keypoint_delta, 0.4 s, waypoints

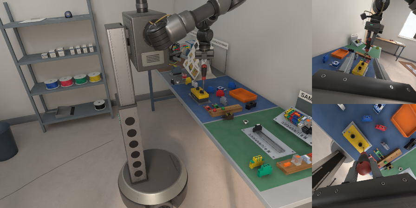R 269 465 1260, 1 100 -1, 98 -1 -22, 32. L 161 456 1481, 57 6 -82, -82 0 -57, 54. Base. Camera 698, -4 48 88, 100 8 0

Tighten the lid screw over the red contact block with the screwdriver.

R500500499537499477464500527 L500500500499500500499500500 B500500500
